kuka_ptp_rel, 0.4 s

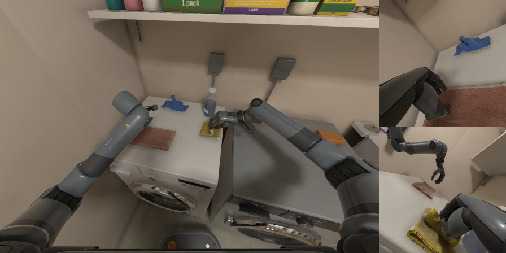R joints 41 55 -40 84 126 -52 -70, 617 -136 893, 12 47 -87, 22 85 49, 0, tips 17 43 121, 25 59 125, 6 59 126, -13 52 121. L joints 25 37 -24 114 16 -96 56, 592 235 946, -1 0 -100, -94 -34 1, 32, tips 16 -23 123, 26 -71 125, 6 -71 124, -15 -71 121. Torso joints 644. Base. Head 0 46. Camera 131 0 1400, 70 0 -72, 0 -100 0

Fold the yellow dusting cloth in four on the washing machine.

R: PTP_REL {A1 -0.24, A2 0.19, A3 0.28, A4 -0.13, A5 0.21, A6 -0.34, A7 -0.31}
L: GRIP(31.4)
